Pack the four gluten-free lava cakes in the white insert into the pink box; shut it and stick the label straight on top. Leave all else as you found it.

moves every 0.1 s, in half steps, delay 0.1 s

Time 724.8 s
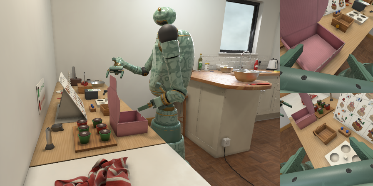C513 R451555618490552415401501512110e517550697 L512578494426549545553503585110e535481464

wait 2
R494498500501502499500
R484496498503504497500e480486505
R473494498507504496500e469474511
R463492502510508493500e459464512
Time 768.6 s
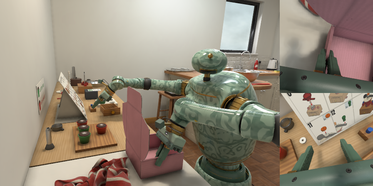C513 R431588532429571499499500600067e517560582 L521599394456589484465500594006e598546354

R515498395500494500500e478470435
R515498395500494500500e479472428
R514498397500492500500e484476426
R514496397500492500500e488482422
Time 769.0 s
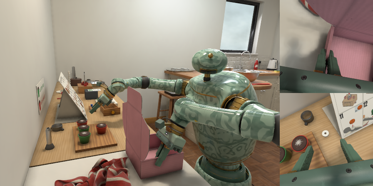C513 R434588505430571496494499600067e512554567 L521599394457589484465500594006e598546354

R514498397500494500500e492480418
R514498394499494501500e497484414
R514496394499494501500
R515496395500492500500
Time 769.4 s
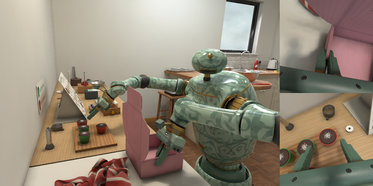C513 R436588482430571493489499599067e510550548 L521599394457589484465500594006e598546354

R515498398500492500500
R514498397499494501500
R514498394499494501500
R511498419500494500500
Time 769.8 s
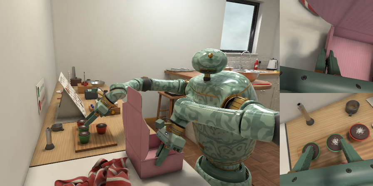C513 R438588458430571489484499599067e513551526 L521599394457589484465500594006e598546354

R507498465
hold
hold
hold
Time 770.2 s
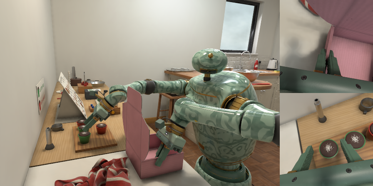C513 R439587448431571487481499598067e517552515 L521599394456589484465500594006e598546354

hold
hold
R500498503
hold
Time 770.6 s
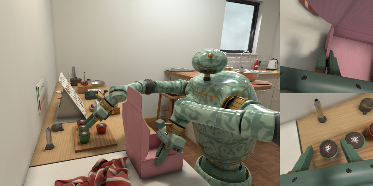C513 R439587448431571487481499598067e517552515 L521599394456589484465500594006e598546354

hold
hold
R493520499
R486544497
R490550498
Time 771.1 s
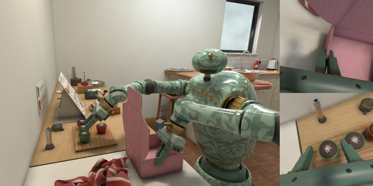C513 R439588448431571487481499598067e517553514 L521599394456589484465500594006e598546354

R497540500e500516497
R501522501e500504500
hold
hold
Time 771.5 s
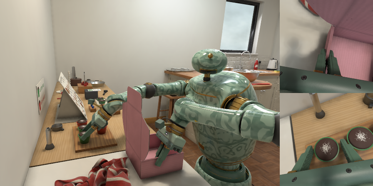C513 R437598448431571487481499598067e518557513 L521599394456589484465500594006e598546354

R500500500500500500497
R500500500
R503498500500500500497
hold
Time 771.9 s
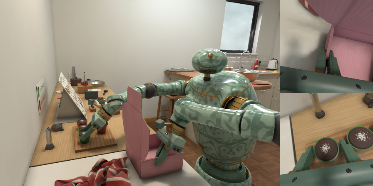C513 R437599448431571487481499598064e518557513 L521599394456589484465500594006e598546354

R501498501500500500497
hold
R500498500500500500497
hold
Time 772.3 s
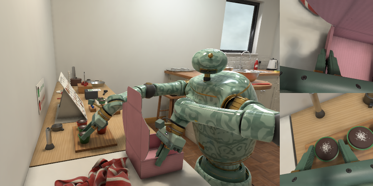C513 R437598448431571487481499598058e518557513 L521599394456589484465500594006e598546354

hold
hold
R501460501
R500424503
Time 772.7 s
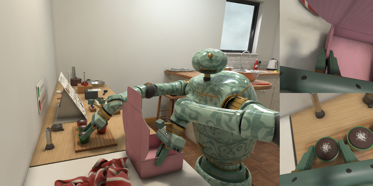C513 R437598448431571487481499598057e518557513 L521599394456589484465500594006e598546354

R503418514
R504434533500502500500
R504462567500506500500
R506486592500506500500
